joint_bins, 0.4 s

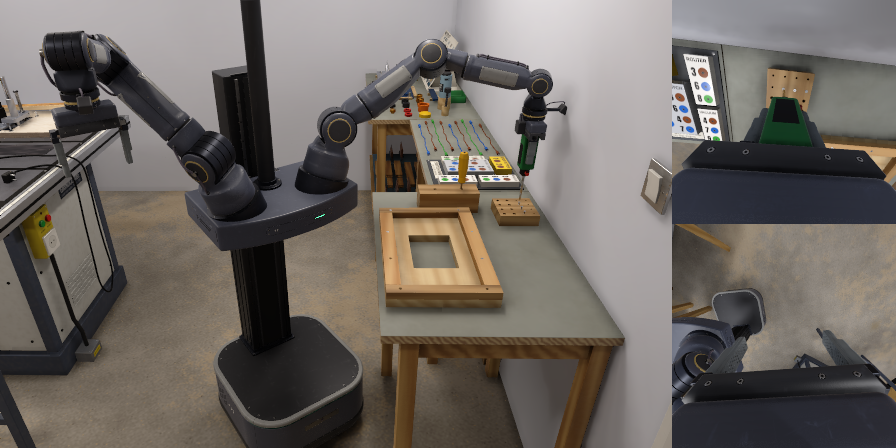R joints -30 -28 -41 91 -39 104 -20, 206 -483 402, 0 0 -100, 0 -100 0, 110. L joints 63 40 29 51 -34 80 16, 398 667 200, 0 0 -100, 82 -57 0, 42. Torso joints 586. Base. Camera 1305 -619 810, -73 47 -49, 56 83 -2

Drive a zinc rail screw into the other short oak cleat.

128 128 128 128 128 128 128 255 129 130 127 132 128 122 129 74 128 128 128 128
